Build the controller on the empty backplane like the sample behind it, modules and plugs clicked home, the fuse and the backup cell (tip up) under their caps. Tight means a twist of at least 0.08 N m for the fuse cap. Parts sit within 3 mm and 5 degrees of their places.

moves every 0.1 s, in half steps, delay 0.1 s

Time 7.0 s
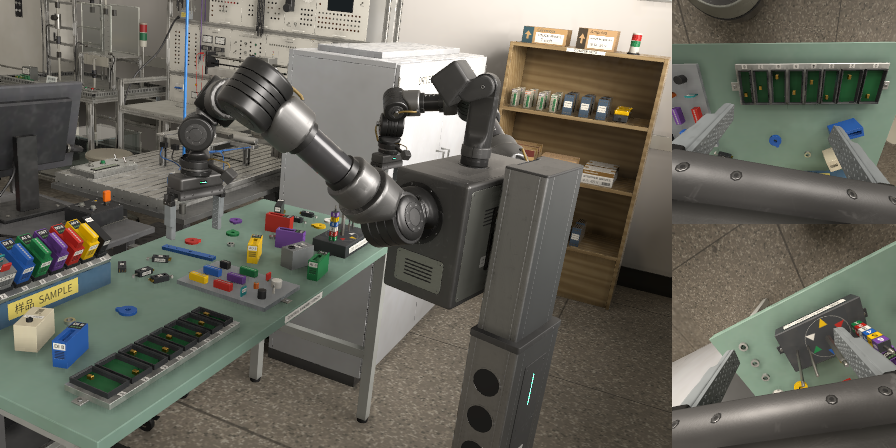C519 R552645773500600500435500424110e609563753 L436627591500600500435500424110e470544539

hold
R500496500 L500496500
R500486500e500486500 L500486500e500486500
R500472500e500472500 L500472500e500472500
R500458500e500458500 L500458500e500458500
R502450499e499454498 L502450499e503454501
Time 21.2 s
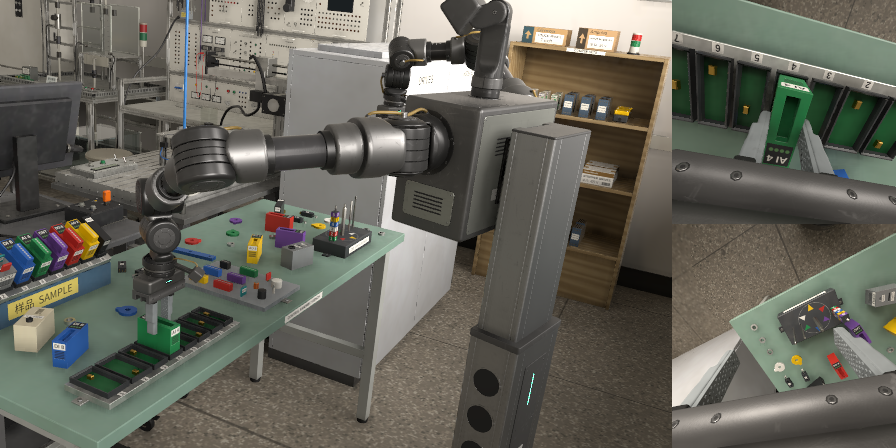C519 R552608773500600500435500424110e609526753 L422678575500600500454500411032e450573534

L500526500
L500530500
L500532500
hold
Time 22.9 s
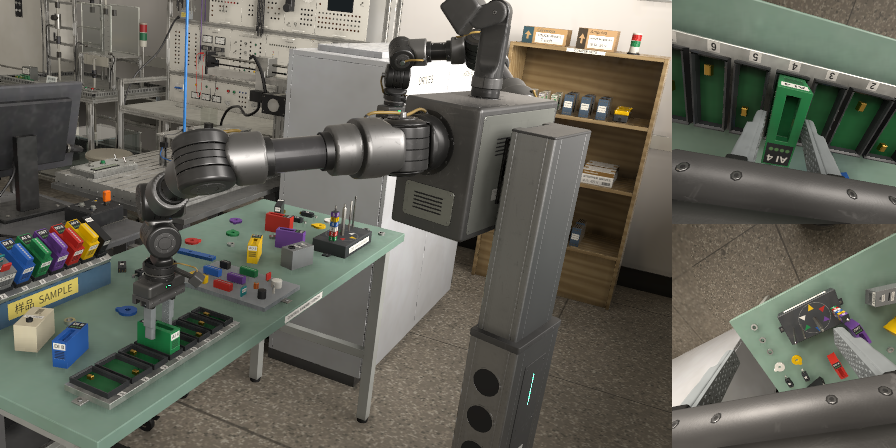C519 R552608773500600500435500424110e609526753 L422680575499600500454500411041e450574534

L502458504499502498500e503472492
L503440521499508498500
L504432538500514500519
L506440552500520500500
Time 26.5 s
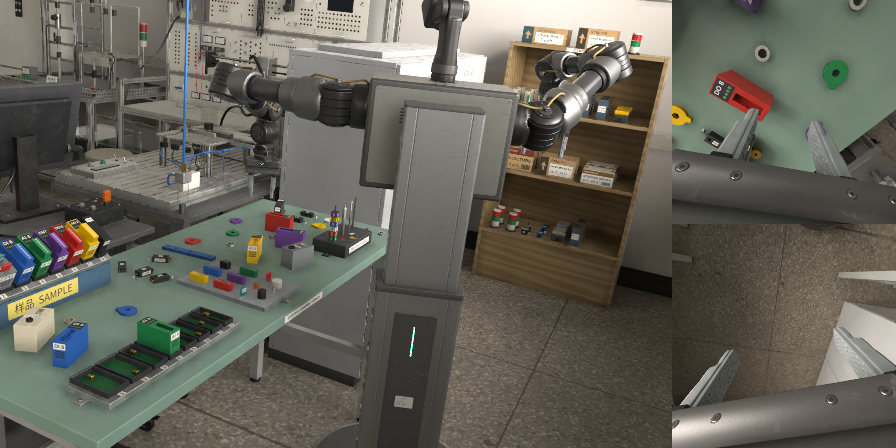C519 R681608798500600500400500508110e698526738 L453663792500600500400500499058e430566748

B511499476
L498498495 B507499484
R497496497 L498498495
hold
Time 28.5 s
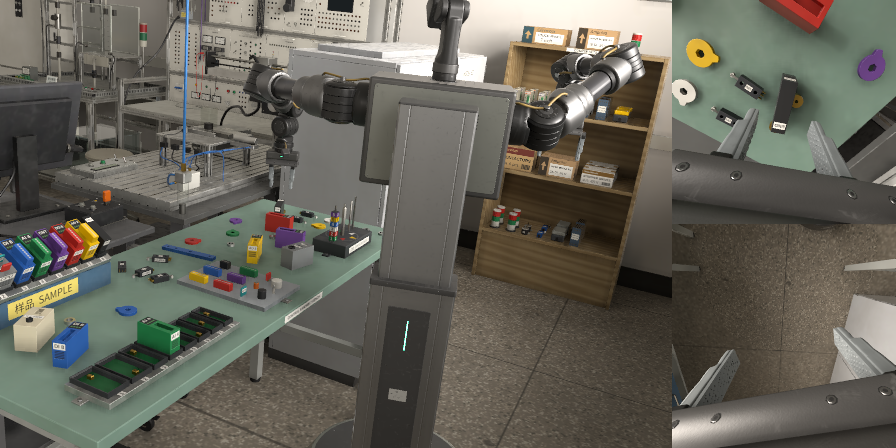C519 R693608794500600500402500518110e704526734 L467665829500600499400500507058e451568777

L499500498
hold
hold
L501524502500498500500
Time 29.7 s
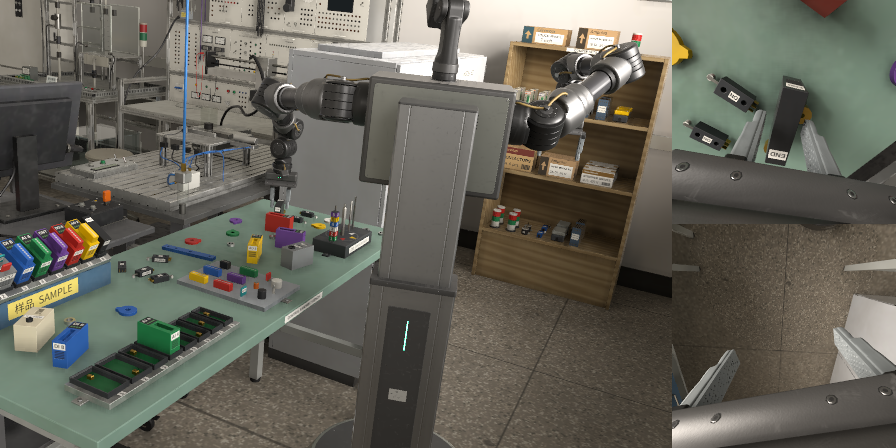C519 R693608793500600500402500518110e704526734 L467683830500600500400500506042e458579780

L500500500500500500473
L500500500
hold
hold
hold
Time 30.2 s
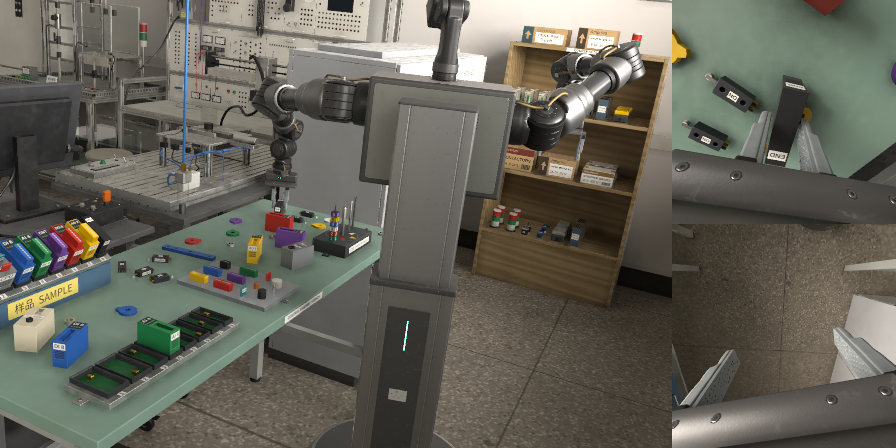C519 R693608793500600500402500518110e704526734 L467683831500600500400500506024e458580780

hold
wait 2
R493510484500496500500 L500474500
R484524463500492500500 L501446497
R475536443500488500500 L502416490
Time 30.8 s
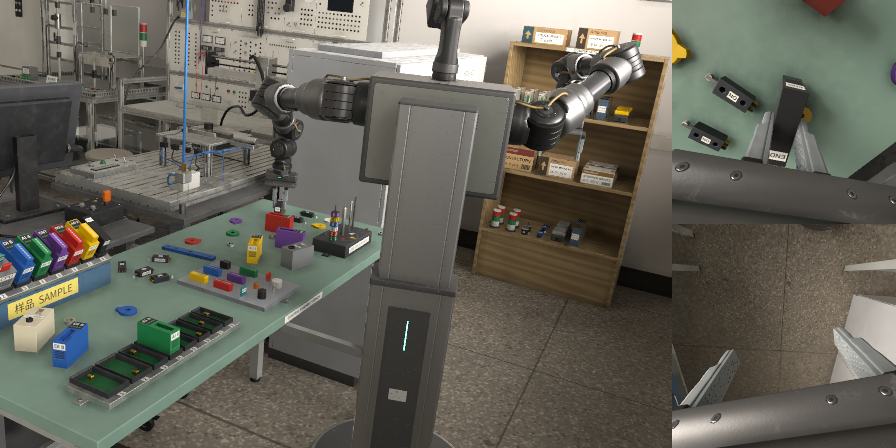C519 R692608793500600500401500517110e704526733 L466682831500600500400500506023e457579780

R473542433500486500500 L504406474
R473540438500486500500 L510416443e442446458
R477530453498488501500 L515442410e433458442
R486516473 L517468385e427478434
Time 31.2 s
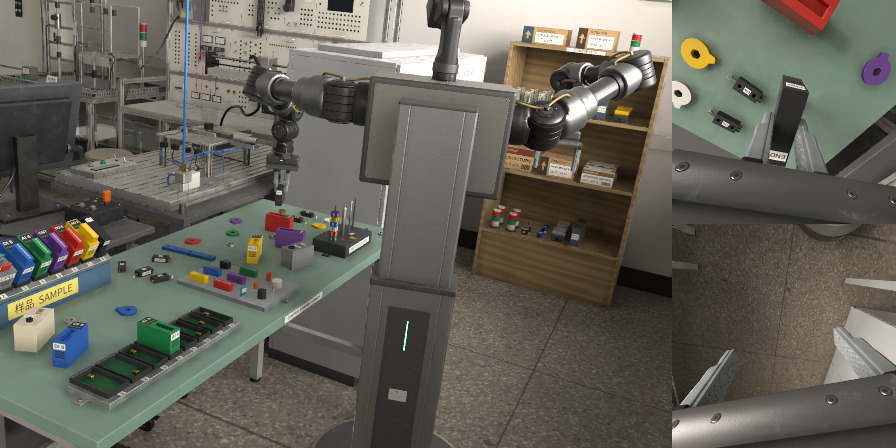C519 R687616781500600500400500508110e711530727 L467665826500600501400500506023e448569774

L519484376e435492428
L520494373e442500434
L521500375e452506440
L519500393e463504451
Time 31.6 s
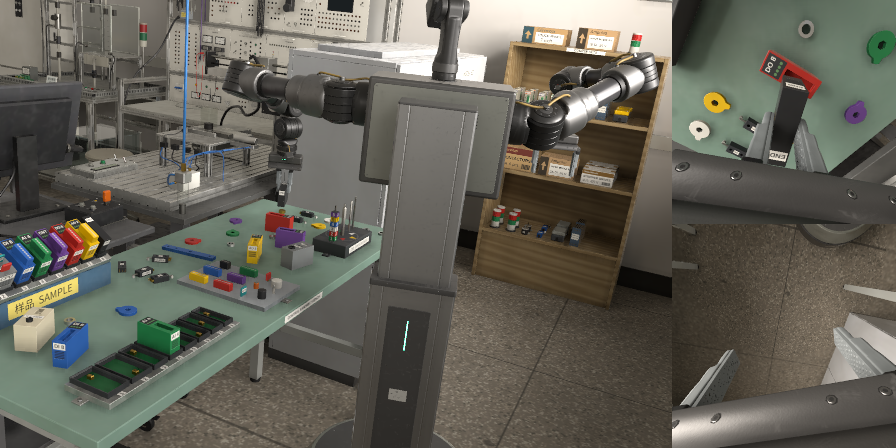C519 R685618778500600500400500505110e712531726 L471661802500600501400499506023e435566760

L515502419
L508502455
L503502483
L501500497
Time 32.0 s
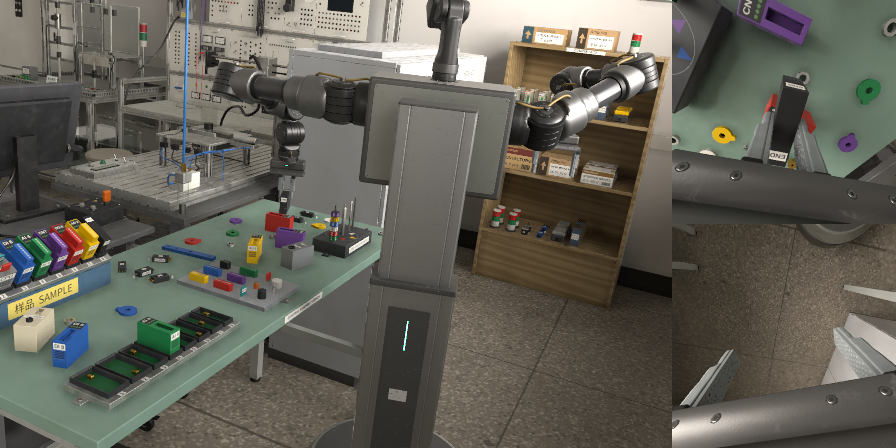C519 R685618777500600500400500506110e712531726 L474661785500600501400500506023e430566753

hold
hold
B500500502
B500500508
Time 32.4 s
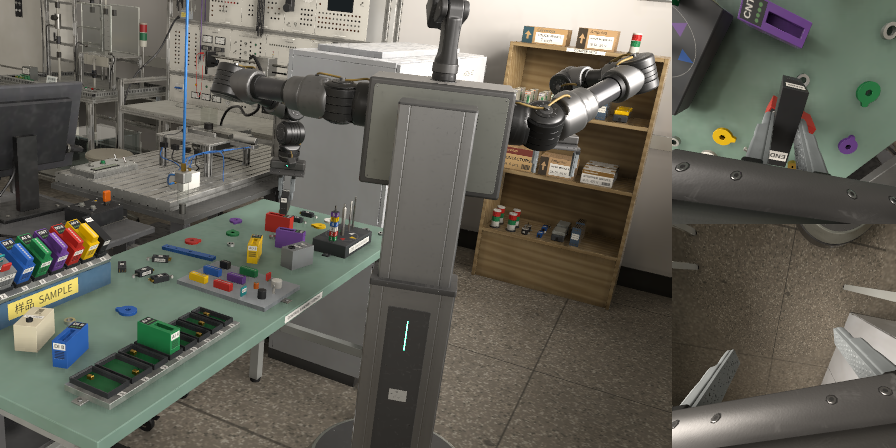C519 R685618778500600499400500505110e712531726 L474661785500600500400500506023e429566752

B500500517
R498500501 B500500527
R496500502 L497500499 B500500536
B500500544
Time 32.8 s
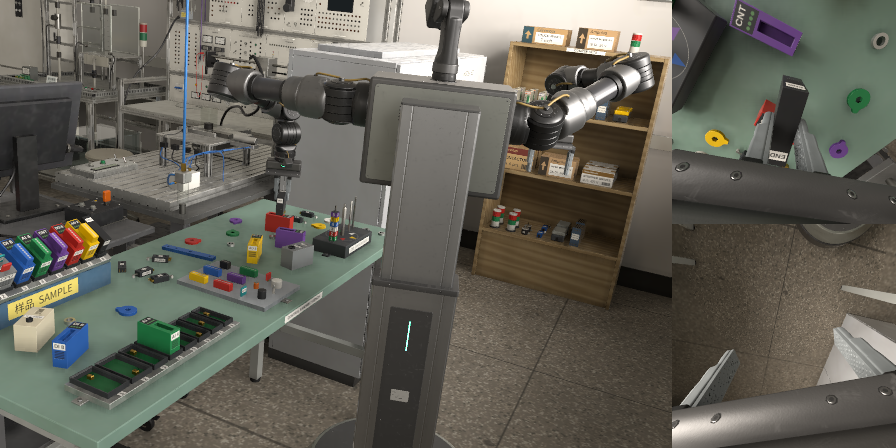C519 R681618782500600500400500501110e710531732 L469661780500600500400500502023e426566746

L497500499500498500500 B500500551
R498498501 B500500559
L499500498 B500500565
B500500571
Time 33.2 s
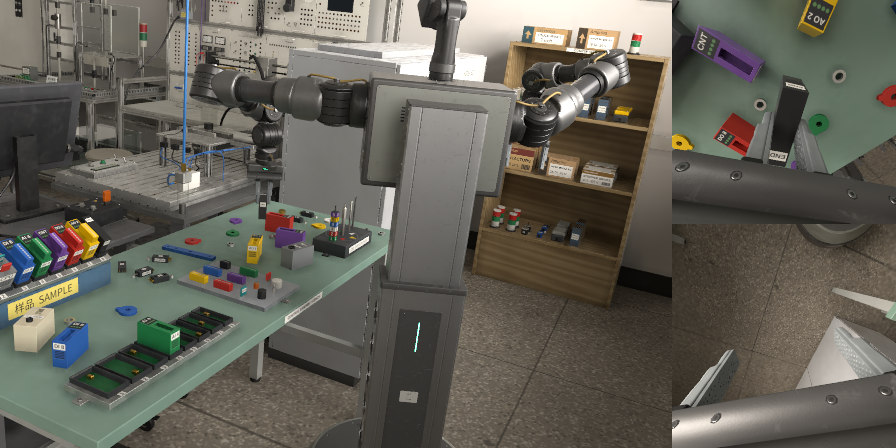C519 R667618795500600500401500489110e700531751 L457661767500600500401500489023e417566725

L498500496 B500500576
B500500581
R497500499 B500500583
B500500586
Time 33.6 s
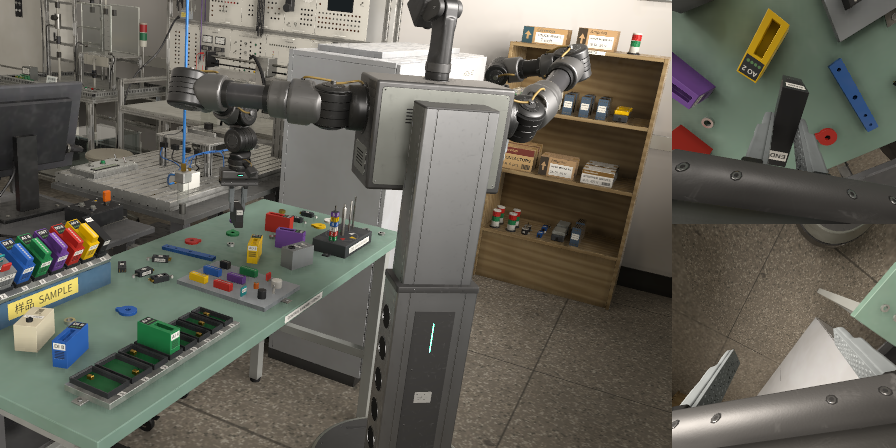C519 R635618814500600499406500466110e680531777 L438661737500600500406500466023e410567691

B500500586
B500500587
B500500586
B500500584
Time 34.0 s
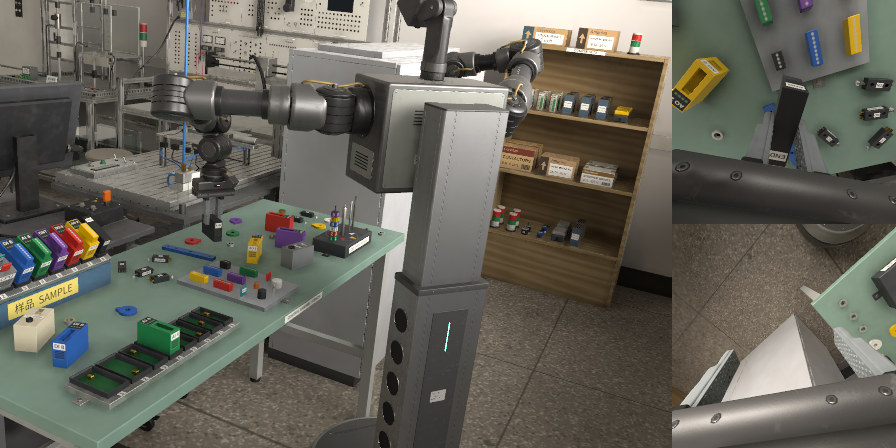C519 R598618826500600500417500444110e651531801 L426661703500600500417500444023e410567650

B500500580
B500500577
R503500501 B500500572
B500500567
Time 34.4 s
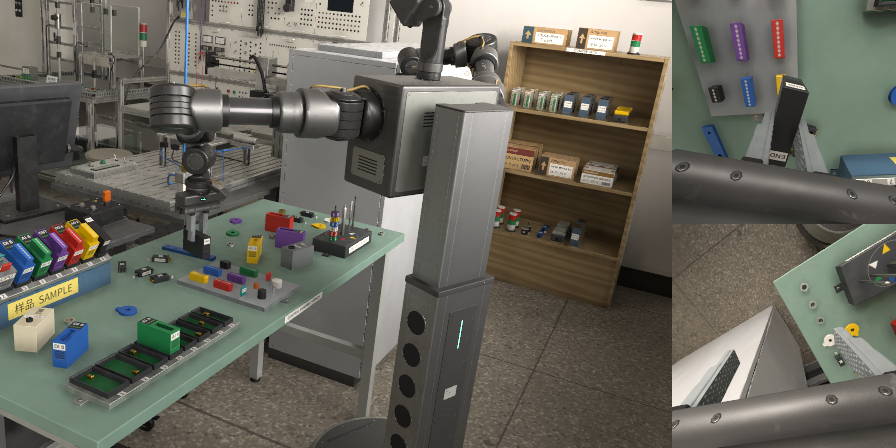C519 R566618828501600500430500428110e619531816 L423661672500600500431500428023e420567613

B501500560
B501500553
R503500501 L499500503 B500500546
B500500537
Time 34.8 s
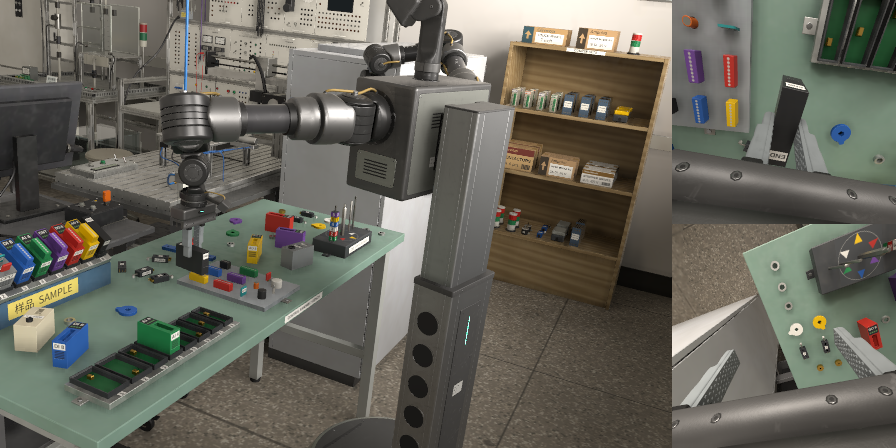C519 R537618824501600500445500417110e593531822 L425661645500600500445500416023e432567588

L501498502 B500500528
B500500519
R503500501 B500500510
R505500502 L500498504
